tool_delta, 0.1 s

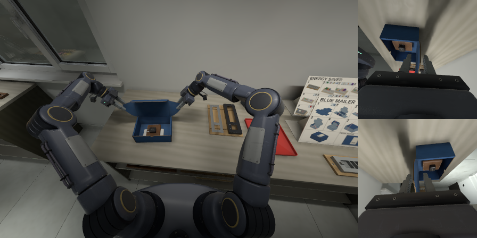R -2 521 546, -59 81 -1, 3 0 -100, 32. L -340 524 538, 59 81 1, -2 0 100, 32. Base. Head 0 50. Camera 1514, 0 77 64, 100 0 0

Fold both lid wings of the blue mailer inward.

R504498501500500500468 L499503501499500501468 B500500500 E500500
